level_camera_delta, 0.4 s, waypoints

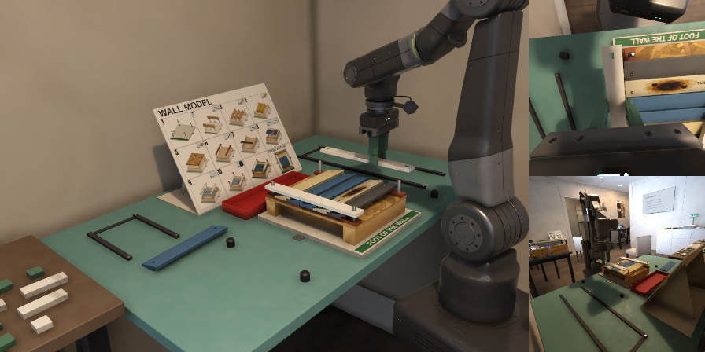R 268 418 1174, 0 100 -1, -69 -1 -72, 29. Base. Camera 534, -2 36 93, 100 5 0

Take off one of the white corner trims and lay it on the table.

R537573539501500500490 B500500500
